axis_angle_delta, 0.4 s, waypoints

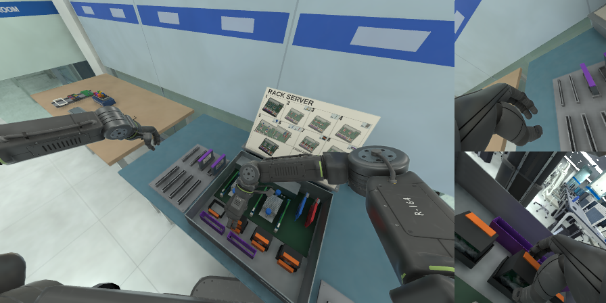R 346 -13 56, 1 -1 -100, -86 52 -1, 48, tips 13 8 104, 20 68 105, 6 69 105, -8 31 56, -17 33 49. L 545 331 216, 0 0 -100, -100 0 0, 18, tips 13 -24 104, 20 -54 105, 6 -55 105, -8 -34 56, -18 -33 50. Base. Camera 134 8 634, 69 6 -72, 8 -100 0

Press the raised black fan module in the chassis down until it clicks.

right position: 0.1 -0.4 2.7; rotation: 0.71 0.31 0.63 1.2; gripper: 4.4; thumb: 0.0 0.2 0.0; index: 0.0 -0.1 0.0; middle: 0.0 -0.1 0.0; ring: -0.1 0.2 -0.1; little: 0.0 0.0 0.1
left position: 0.0 0.0 0.0; gripper: 1.8; thumb: 0.0 -0.1 0.0; index: 0.0 -0.1 0.1; ring: 0.0 0.0 0.0; little: 0.0 0.0 0.0
base: 0.0 0.0 0.0
